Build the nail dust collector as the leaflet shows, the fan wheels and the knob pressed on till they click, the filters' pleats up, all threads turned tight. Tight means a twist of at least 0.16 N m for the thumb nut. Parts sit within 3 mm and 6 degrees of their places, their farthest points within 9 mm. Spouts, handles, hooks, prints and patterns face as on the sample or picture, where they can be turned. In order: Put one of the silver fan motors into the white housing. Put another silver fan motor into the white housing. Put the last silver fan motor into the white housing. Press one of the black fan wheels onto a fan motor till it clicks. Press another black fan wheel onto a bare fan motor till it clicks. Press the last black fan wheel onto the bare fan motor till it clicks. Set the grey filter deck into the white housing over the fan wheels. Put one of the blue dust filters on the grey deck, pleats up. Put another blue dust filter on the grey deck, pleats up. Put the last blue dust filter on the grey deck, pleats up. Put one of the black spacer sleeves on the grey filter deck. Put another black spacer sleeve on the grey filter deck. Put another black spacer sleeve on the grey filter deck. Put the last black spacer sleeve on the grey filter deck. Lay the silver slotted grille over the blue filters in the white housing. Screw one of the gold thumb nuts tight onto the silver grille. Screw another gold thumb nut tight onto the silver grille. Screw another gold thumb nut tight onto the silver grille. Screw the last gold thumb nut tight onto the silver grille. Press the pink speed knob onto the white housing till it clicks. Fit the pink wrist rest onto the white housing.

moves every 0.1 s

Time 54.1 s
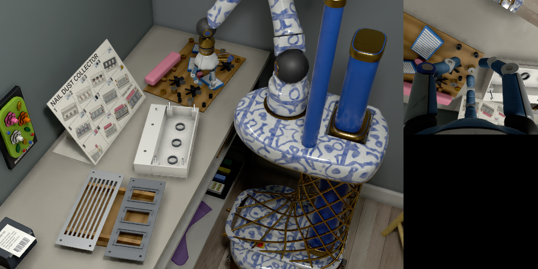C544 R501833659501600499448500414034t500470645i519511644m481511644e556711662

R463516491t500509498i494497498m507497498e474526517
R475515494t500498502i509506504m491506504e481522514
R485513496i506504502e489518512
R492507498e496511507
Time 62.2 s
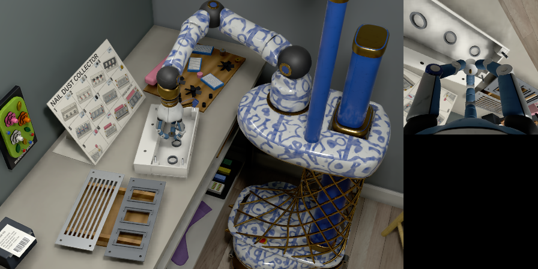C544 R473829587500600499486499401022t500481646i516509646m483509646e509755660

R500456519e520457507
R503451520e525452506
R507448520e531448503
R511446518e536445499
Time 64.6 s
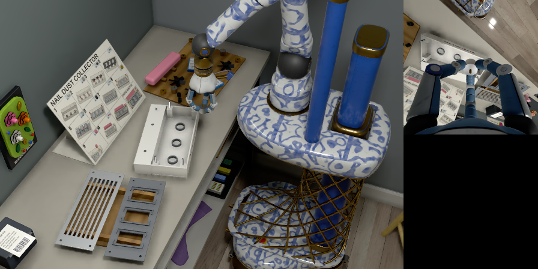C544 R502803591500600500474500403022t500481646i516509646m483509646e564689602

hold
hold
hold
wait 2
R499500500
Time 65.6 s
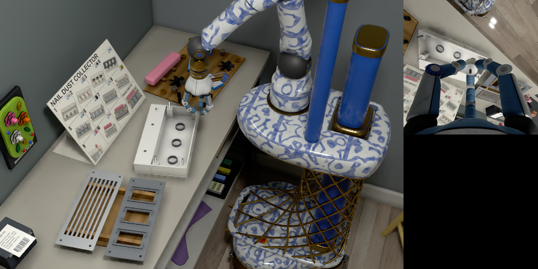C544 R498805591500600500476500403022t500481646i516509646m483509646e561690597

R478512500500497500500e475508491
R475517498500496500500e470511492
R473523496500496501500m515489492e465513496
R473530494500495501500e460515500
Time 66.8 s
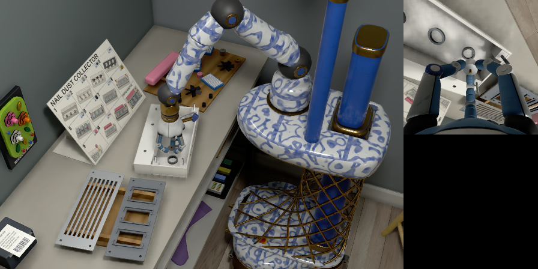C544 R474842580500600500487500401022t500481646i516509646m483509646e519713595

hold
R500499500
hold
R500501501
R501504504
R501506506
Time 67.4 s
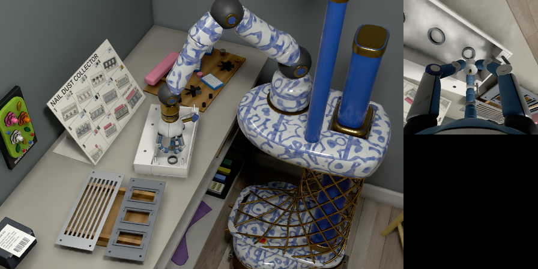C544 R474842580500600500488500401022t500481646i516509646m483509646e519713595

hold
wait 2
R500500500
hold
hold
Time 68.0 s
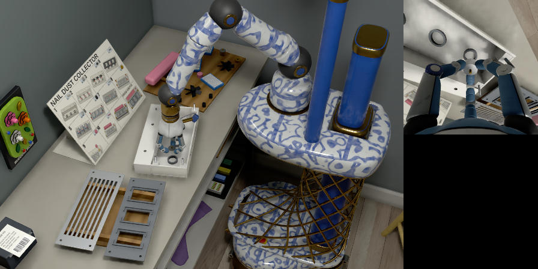C544 R474844581500600500488500401022t500481646i516509646m483509646e518713596

hold
R500507501
R500515501
R500517501
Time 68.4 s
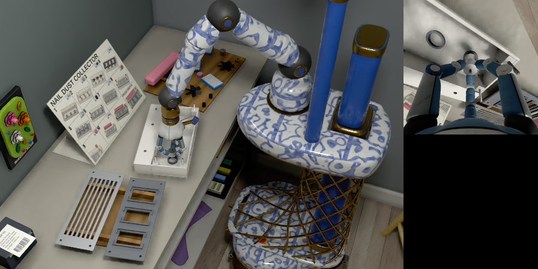C544 R474847581500600500487500401022t500481646i516509646m483509646e516715595

R500515500
R500511500
R500508500
R500506500
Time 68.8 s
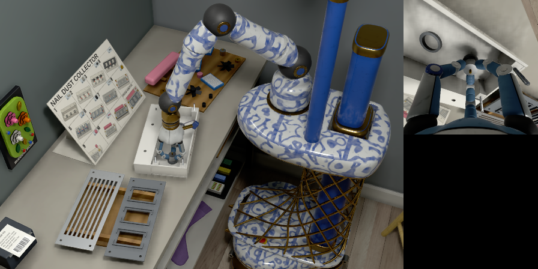C544 R474853581500600500487500401022t500481646i516509646m483509646e514719594

R500505500
R500504500
R501504500
R501504500
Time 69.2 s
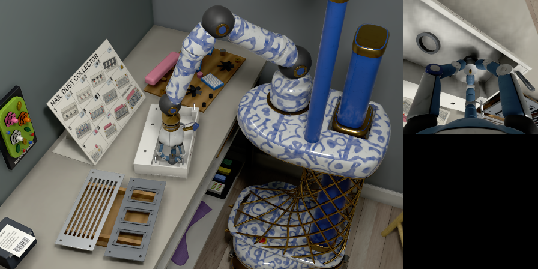C544 R474854581500600500487500401022t500481646i516509646m483509646e512720594

R500503500
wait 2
Rt500511495i489492494m512491493
Rt500504498i496497498m504497498
R500500500t500499500i501500500m499500500
R500499500t500499500i501501500m499501500
Rt500498500i501501500m499501500
R501498501t500498500i502501500m498501500
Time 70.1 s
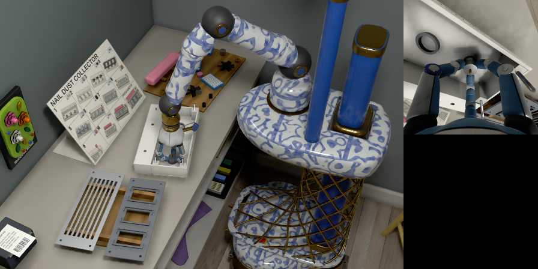C544 R474855581500600500487500401027t500478646i517510646m481510646e512720594

R501496501t500495500i506503500m495503500
R500494500t500495500i506503500
R500488500
R500481502500501500500m498502500
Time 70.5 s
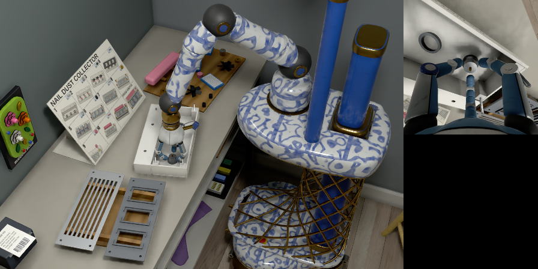C544 R474852581500600500487500401037t500473646i523513646m477513646e514718595

R500472511500505500500
R499466523500509500500
R499470540500512500500i501501500
R499478552500513499500
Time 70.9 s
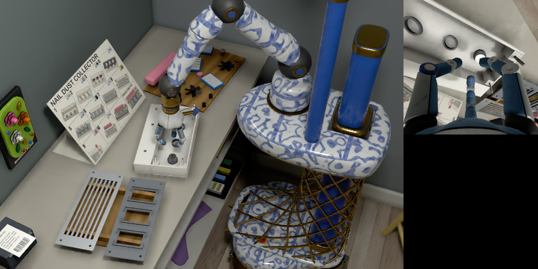C544 R473839591499600500476500403039t500473646i524513646m476514646e520710601

R499486558500515499500
R498491560500516500500
R498494561500516500500
R498495561501516500500
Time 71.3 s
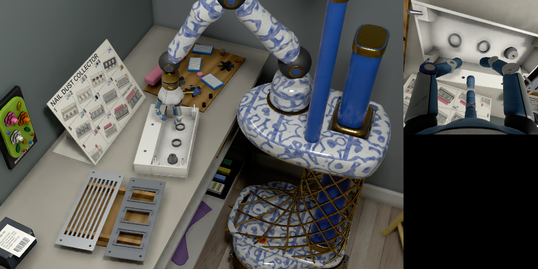C544 R473835612500600499458499409040t500473646i525514646m476514646e523707614

R498495561501517500500e500502521
R499495561500518500500e499504521
R499495561500517500500
R499495560501516500500
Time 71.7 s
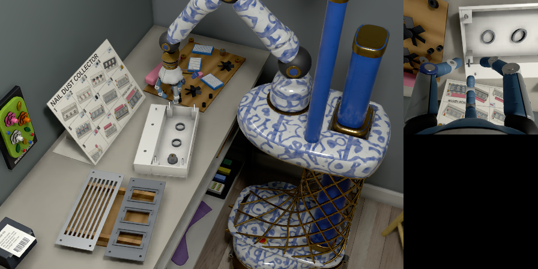C544 R471833641500600499434499425040t500473646i525514646m476514646e522708624

R499497560501516500500
R498500559501516500500
R498507556500514500500
R498513548500512500500
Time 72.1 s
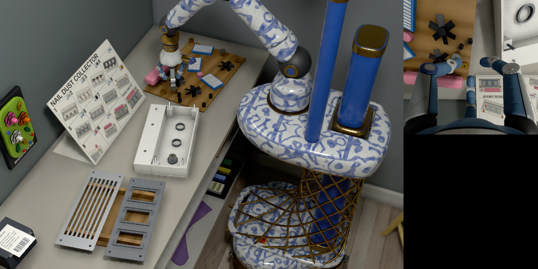C544 R470833666500600499419500441040t500473646i525514646m476514646e520714635

R499520536501510500500
R500523524501508500500
R500522513501506501500
R500518505501504501500
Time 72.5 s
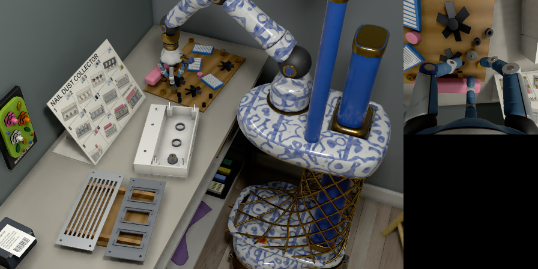C544 R470841677501600499413500451040t500473646i525514646m476514646e516722642

R500510501
R500503500500501500500
hold
hold
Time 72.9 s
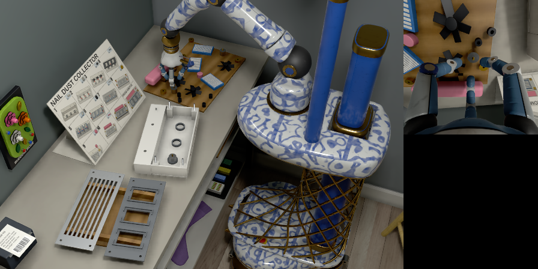C544 R470845678500600500411500454040t500473646i525514646m476514646e515723643

hold
R501506497
R501512494
R501515494
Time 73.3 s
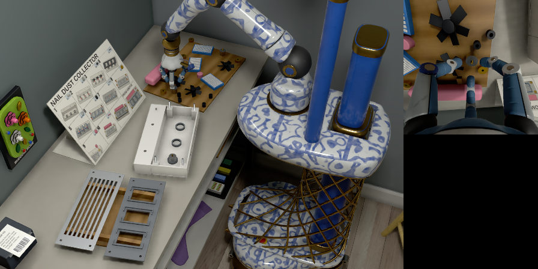C544 R470847677500600500411500454040t500473646i525514646m476514646e514724643

R501514496
R501512498
R500511500
R500508500
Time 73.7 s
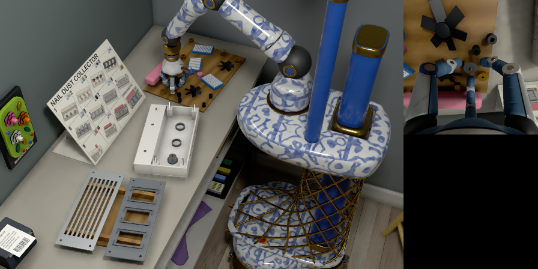C544 R470853676500600500411500454040t500473646i525514646m476514646e512728643

R500504500
R500502500
hold
R500500500
hold
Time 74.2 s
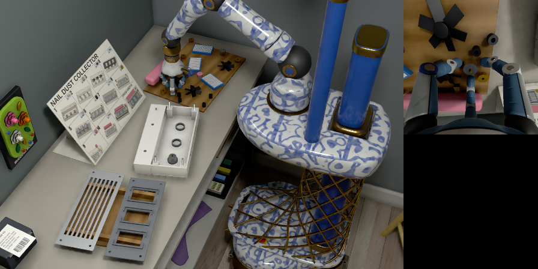C544 R470854676500600500411500454040t500473646i525514646m476514646e512728644

Rt500501500i498499500m502499500
Rt500507500i494496500m507496500
Rt500510500i491495500m510494500
Rt500510501i490495501m510494500
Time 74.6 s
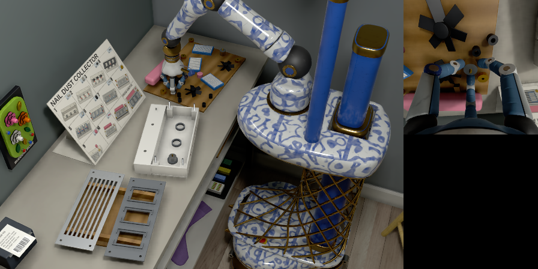C544 R470854676500600500411500454026t500480646i519511646m482510647e512728644

Rt500501500i497498499m504498499
Rt500504497i493496496m508495495
Rt500509494i488493492m513492491
Rt500511495i486493493m514492492
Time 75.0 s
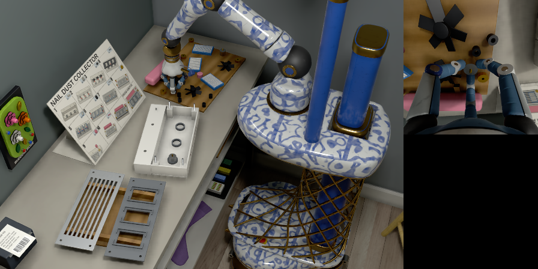C544 R470854676500600500411500454023t500480646i517509646m483509646e512728644

R500498500i487493493m513493493
R500491500500499500500t500508497i489494495m511494495
R501483499500498500500
R505473494500494500500
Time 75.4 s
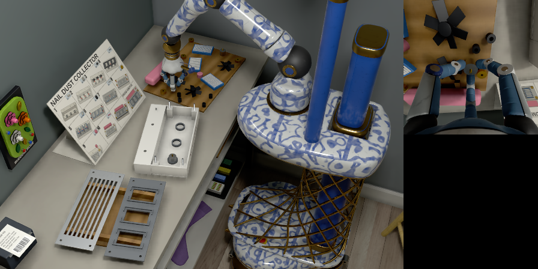C544 R470851676500600500412500453023t500481646i517509646m484509646e513726643

R511467487500490500500
R521472476500487500500t500509496i488494494m512493494
R527482465500485500500t500511495i486493493m514492493e520470480
R525490457500483499500t500512494i485492491m515491491
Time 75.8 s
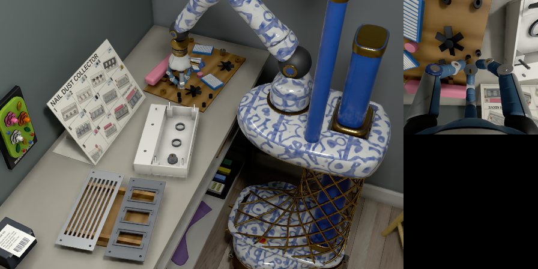C544 R478840666499600500422499438023t500481646i517509646m484509646e521713637

R519494452500482499500t500513494i484491491m516490491
R510497449499482499500
R503497448499482499500t500510495i487492493m513492493
R497497448500482499500t500509496i489493494m512494494
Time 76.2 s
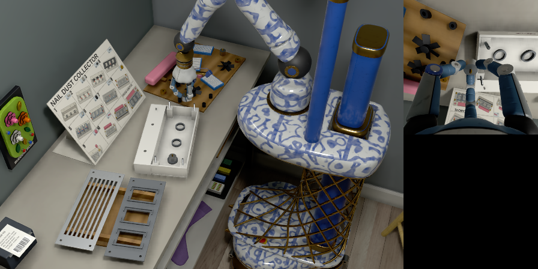C544 R483838643500600500443500417022t500481645i517509645m483509646e526707628

R494496448500482500500t500508497i490494495m511494495
R491497448499482500500t500509496i489494494m512494494
R490498448499482499500t500508496i490494495m510494495
R489501449500483499500t500510496i488493494m512493494
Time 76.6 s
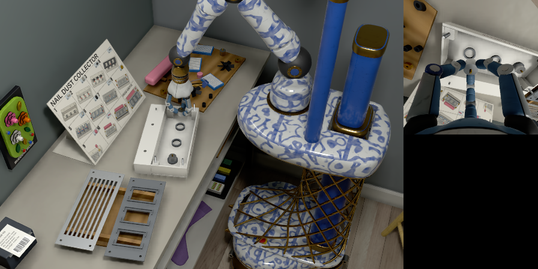C544 R481837624500600500464500407023t500481646i517509645m484509646e525705618

R490503451500485500500t500512494i486492492m514492492
R492508459499487500500t500510496i488493494m512493494
R493511468499490500500t500508496i490494495m510494495
R496514480499493500500t500509496i489493494m511493494
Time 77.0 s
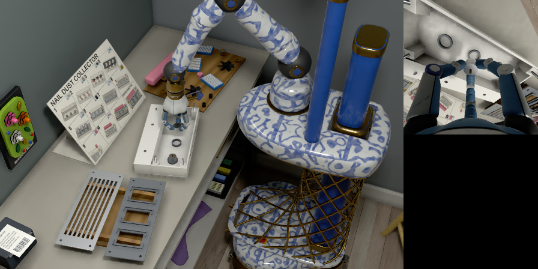C544 R477840606501600500483500401023t500481645i517509645m484509646e521708610

R498514489500495501500t500508496i490494495m510494495
R499509496
hold
hold
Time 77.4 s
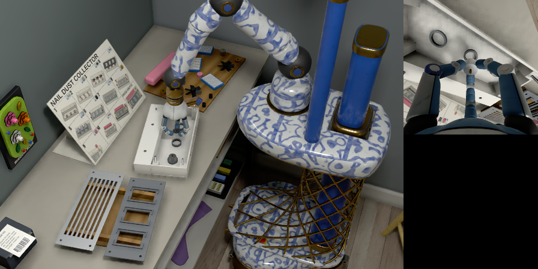C544 R477844603500600500487500401023t500481645i517509645m483509646e519711608

hold
hold
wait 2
R499507500
R498515500
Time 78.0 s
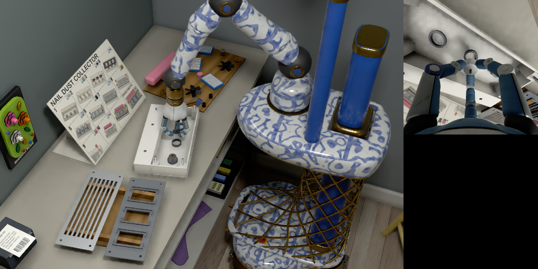C544 R476846603500600500487500401023t500481645i517509645m483509646e518711609

R498517500
R500515500
R501511500
R500508500
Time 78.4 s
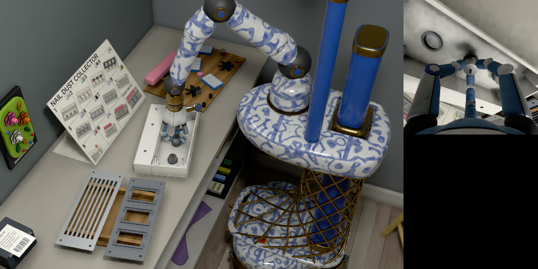C544 R476852603500600500487500401023t500481645i517509645m483509646e514716608

R500506500
R500505500
R500504500
R500504500
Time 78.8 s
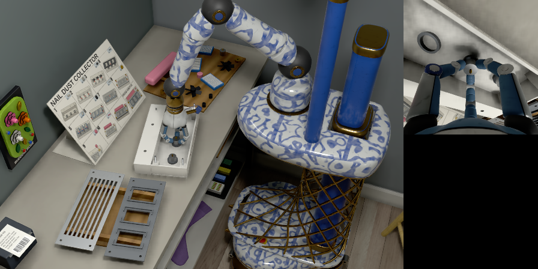C544 R476854603500600500487500401023t500481645i517509645m483509646e512718608

R500504500
R500503500
hold
Rt500510496i489493494m511493494
Rt500511495i487492493m512492493
Rt500513494i486491492m514491492
Rt500510496i488493494m512493494
Rt500503499i496498499m504498499e500500498
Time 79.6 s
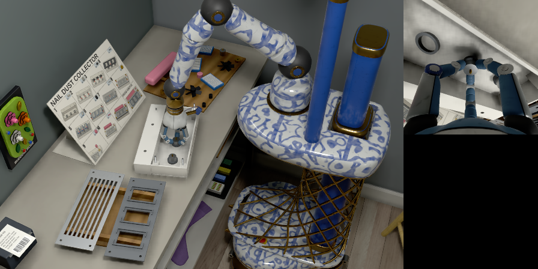C544 R476855603500600500487500401022t500481645i517509645m484509646e512718608

R500499500t500499500i501500500m499500500
Rt500499500i501501500m499501500
R500499500t500498500i502501500m498501500
Rt500498500i502501500
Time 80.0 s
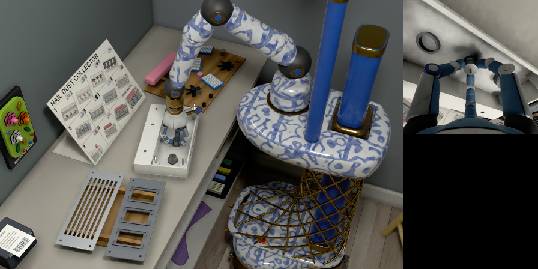C544 R476855603500600500487500401028t500478646i519510646m481510646e512718607

R501498500t500496500i503502500m497502500
R501496500i503502500m496503500
R500494500t500497500i503502500m496503500
R500489500t500497501i503502501
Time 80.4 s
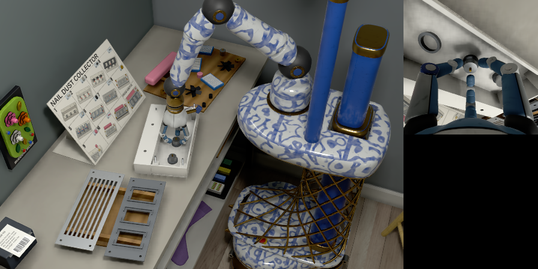C544 R476853603500600500487500401036t500474646i522512646m478513646e513717607

R500481501
R502468507m499501501
R505458515m499501500
R511459531
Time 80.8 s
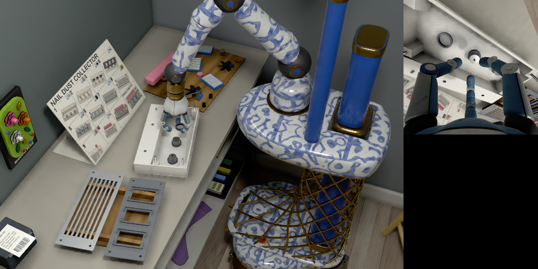C544 R477838607499600500487500401039t500473647i524513647m476514647e521709610

R516468546i500501500e529478523
R519481556500500499500e522486526
R521492559e516492528
R521499561e511497529
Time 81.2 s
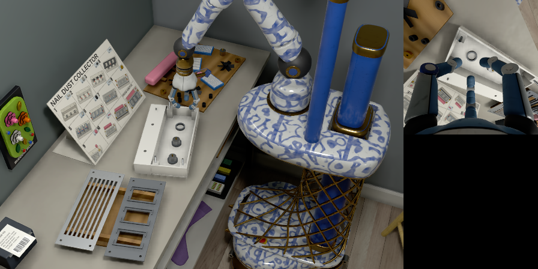C544 R485832631499600499487499401040t500473647i524514647m476514646e531702622

R521502561
R522503561501500499500
R522503561
R521502561
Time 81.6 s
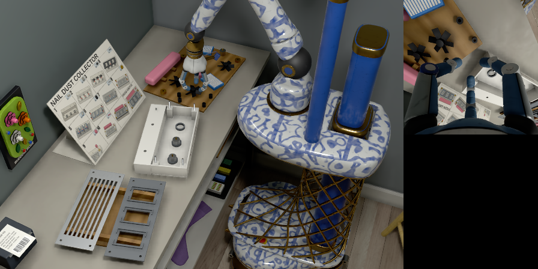C544 R494833656500600499487499401040t500473647i524514647m476514646e535702635

R521502561
R521502561
R522503561
R522503561501500499500
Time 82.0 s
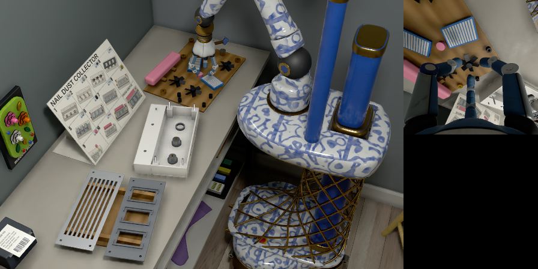C544 R502834682500600499487499401040t500473647i524514647m476514646e540705649

R521502561
R521502561e508515528
R521502561
R521503560
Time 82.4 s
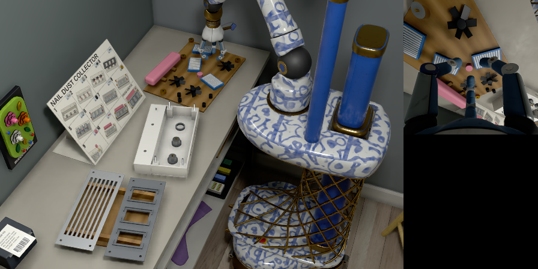C544 R511835708500600499488499401040t500473647i524514647m476514646e544712662

R521504560
R520506557
R518508553
R515512544
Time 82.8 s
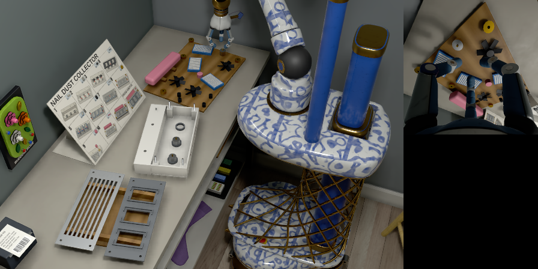C544 R519838732500600499488499401040t500473647i524514647m476514646e549723675

R512516534
R507517521
R503516510501500499500
R500509504
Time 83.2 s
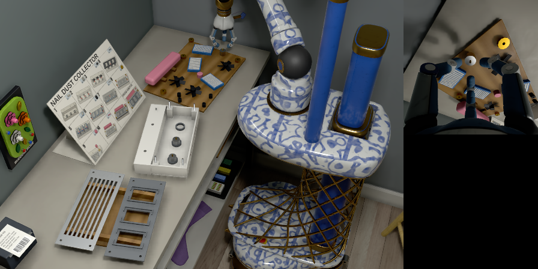C544 R521845740500600499488499401040t500473647i524514647m476514646e550732682

R499503501501500500500
R500500500
hold
hold
hold
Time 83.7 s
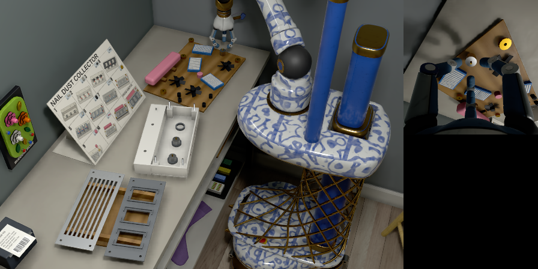C544 R521845740500600500488500401040t500473647i524514647m476514646e550732682

R499505499
R498511498
R498514498
R499514499
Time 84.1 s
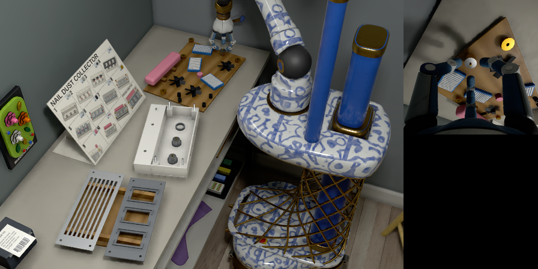C544 R521848740500600500488500401040t500473647i524514647m476514646e549734683

R500512500
R500510500
R500507500
R500504500
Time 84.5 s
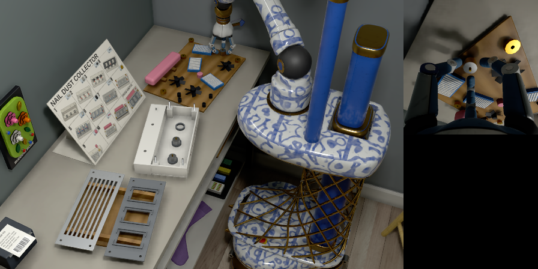C544 R521853739500600500487500401040t500473647i524514647m476514646e548737684

R500502500
hold
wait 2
Rt500506500i495497500m504498500
Rt500511500i490494500m509495500
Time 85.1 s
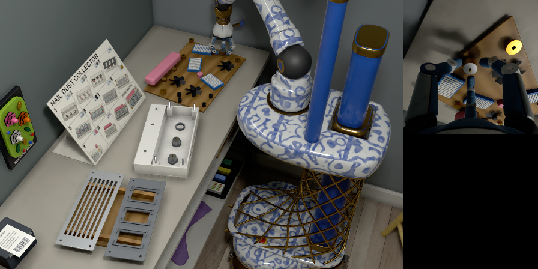C544 R521854739500600500487500401038t500474647i523514647m476514646e548738684

Rt500512500i490494500m510494500
Rt500505500i495497500m506497500
Rt500503499i496497498m502498499
Rt500508495i489493493m510494494
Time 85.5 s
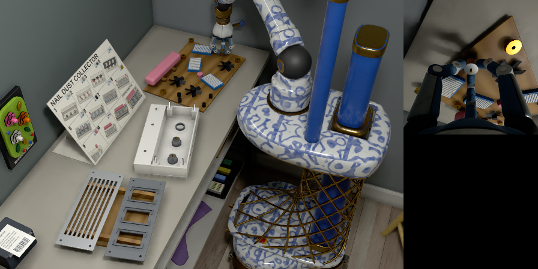C544 R521854740500600500487500401025t500481648i517510648m482511647e548738684

Rt500514492i482489489m517490490
Rt500516492i480488488m519489489
R500495499t500515493i481489489m518490490
R499487499
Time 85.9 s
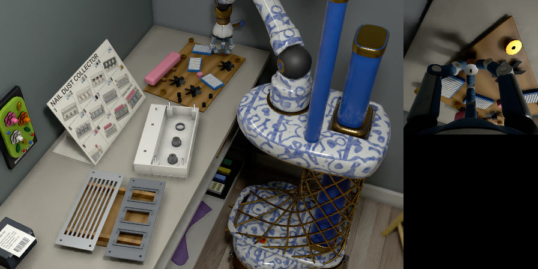C544 R521854739500600500487500401022t500482646i516509646m483510646e548737684

R494481490
R485481476t500510496i487492493m512493494
R476483463e484474477
R470487453t500511495i485491492m514492492
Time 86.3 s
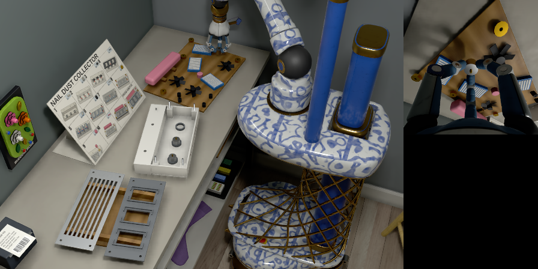C544 R515846730500600500488500401023t500482646i516509646m483510646e545728677

R467490448t500513494i483490491m516491491
R466493446t500515493i481489489m518490490
R467494446499500501500
R468494445t500510495i486493493m512493494
